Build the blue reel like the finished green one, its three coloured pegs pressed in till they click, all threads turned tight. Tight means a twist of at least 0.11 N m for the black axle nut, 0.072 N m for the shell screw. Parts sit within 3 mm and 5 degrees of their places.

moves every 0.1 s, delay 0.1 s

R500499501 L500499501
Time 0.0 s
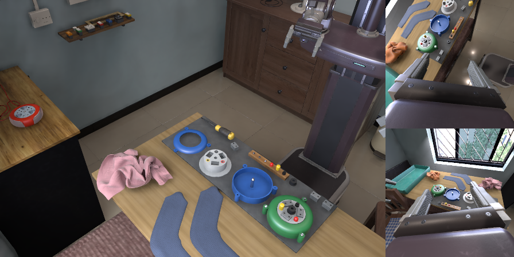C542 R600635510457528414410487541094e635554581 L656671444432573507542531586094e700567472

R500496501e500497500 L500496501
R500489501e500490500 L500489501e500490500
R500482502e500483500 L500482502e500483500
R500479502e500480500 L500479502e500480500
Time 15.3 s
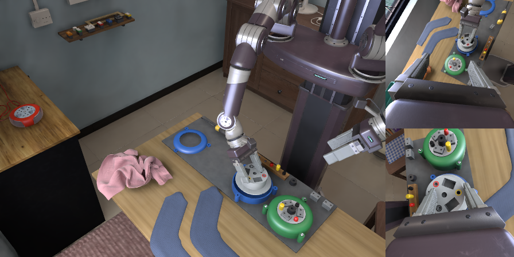C542 R560722434542579455427500432064e553616491 L600661407432573510545531584094e646558434

R502499504
R500499505
R498499504
R497499502
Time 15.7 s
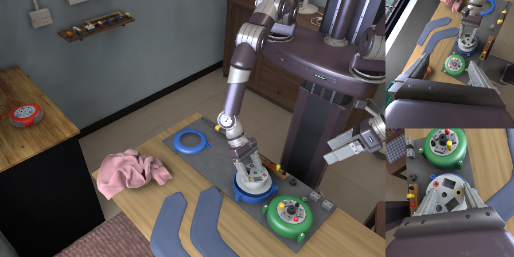C542 R560722436542579455427500432064e552616491 L600661407432573510545531584094e646558434

R497499500
R498498498
R500499498
R503499499
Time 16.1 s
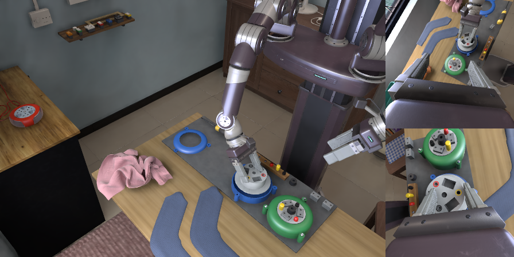C542 R559722435542579455427500431064e552617491 L600661407432573510545531584094e646558434

R503499500
R502499502
R500500504
R499502504
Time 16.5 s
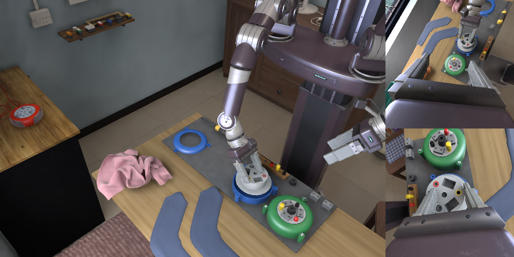C542 R560722435542579455427500432064e552617491 L600661407432573510545531584094e646558434

R500504502
R500504501
R500504501
R500504502
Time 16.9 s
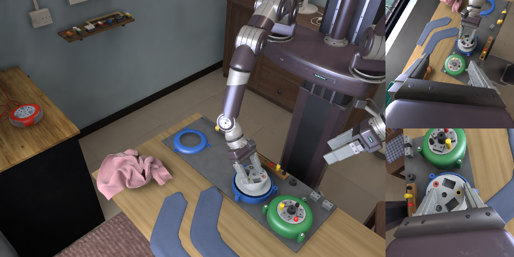C542 R559724435542579455427500431064e552619491 L600661407432573510545531584094e646558434

R500504502
R500504501
R500504501
R500503501
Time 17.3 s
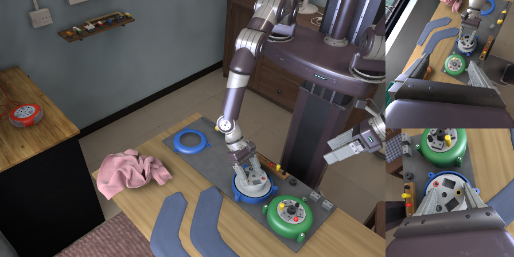C542 R559727435542579455427500431064e552621491 L600661407432573510545531584094e646558434

R500504502
R500504502
R500504501
R500504501
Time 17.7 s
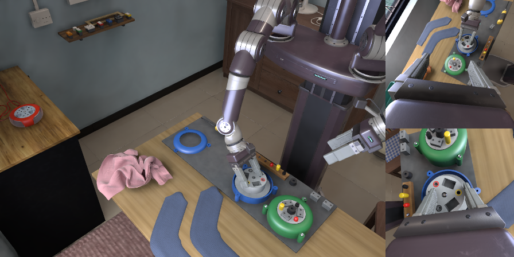C542 R559729435542579455427500431064e552623491 L600661407432573510545531584094e646558434

R501504501
R500503501
R500504502
R500504502
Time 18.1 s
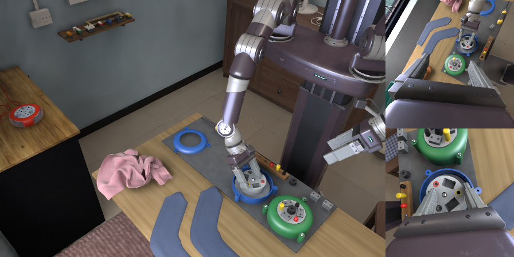C542 R560731435542579455427500431064e552626491 L600661407432573510545531584094e646558434

R500503501
hold
hold
R500499501500500500500
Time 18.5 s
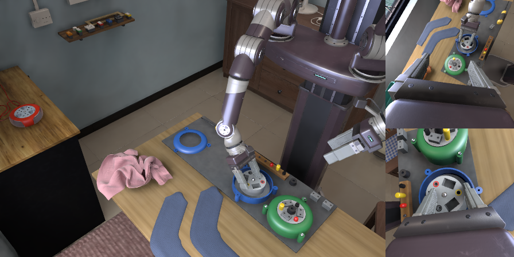C542 R559732435543578455427500431064e552627491 L601661407432573510545531584094e646558434

hold
hold
hold
hold
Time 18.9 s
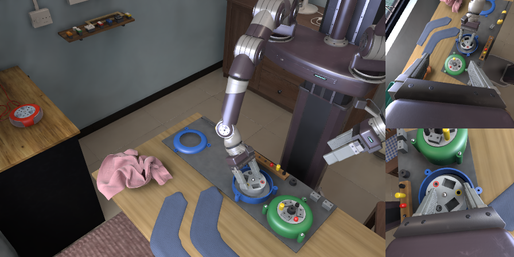C542 R559732435543578455427500431064e552626491 L600661407432573510545531584094e646558434

R500499501500500500510
hold
hold
hold
